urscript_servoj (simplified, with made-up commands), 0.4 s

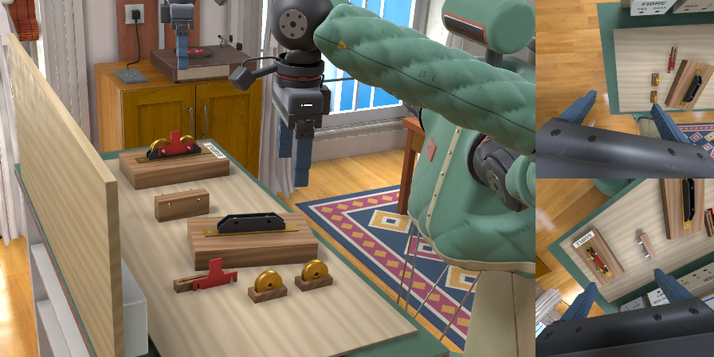R joints 129 30 -104 90 -57 96 -120, 753 -75 342, 0 0 -100, 3 100 0, 98. L joints 154 66 -130 100 116 -107 29, 636 530 345, 0 0 -100, 1 -100 0, 95. Torso joints 486. Camera 857 1442 740, -18 -89 -41, -98 18 5
right: servoj([2.2435, 0.5226, -1.8154, 1.5788, -1.0005, 1.6768, -2.0954])
right: rq_move(28)
left: servoj([2.6965, 1.1563, -2.2602, 1.7415, 2.0210, -1.8668, 0.5098])
left: rq_move(35)
set_torso([0.486])

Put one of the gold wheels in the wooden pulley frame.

right: servoj([2.2130, 0.4913, -1.8709, 1.6044, -1.0227, 1.5807, -1.8197])
right: rq_move(72)
left: servoj([2.5601, 1.1904, -2.1674, 1.8800, 1.9852, -1.7937, 0.7248])
left: rq_move(88)
